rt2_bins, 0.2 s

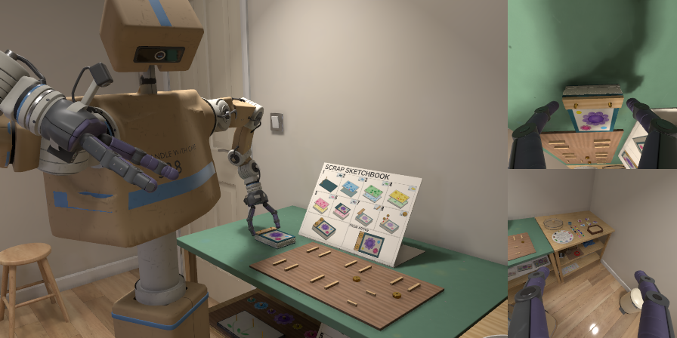R 317 -411 482, 80 28 -53, 40 -91 14, 126, tips 0 -74 146, 0 74 147. L 42 626 38, 35 -20 -92, 49 87 -1, 104, tips 0 61 146, 0 -60 147. Base. Camera 638 -857 597, -39 90 -20, 92 39 -3

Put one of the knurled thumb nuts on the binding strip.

0 128 128 128 128 128 128 0 128 128 128 128 128 128 128 128 132 128 128 129 45 128 128 128 128 128 128 128 128 128
